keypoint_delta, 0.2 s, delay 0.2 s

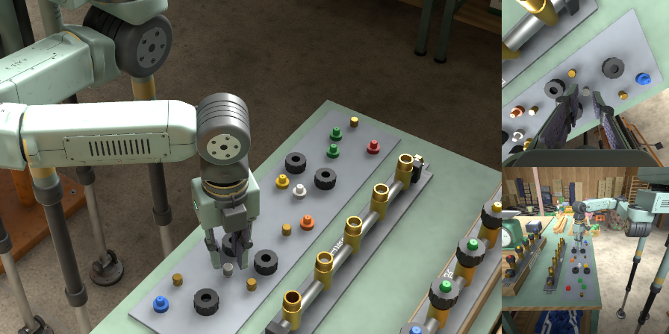R -37 861 716, 0 100 0, -94 0 -33, 24. Camera 916, 0 69 72, 100 0 0

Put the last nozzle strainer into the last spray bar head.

R498513500501501500501501500
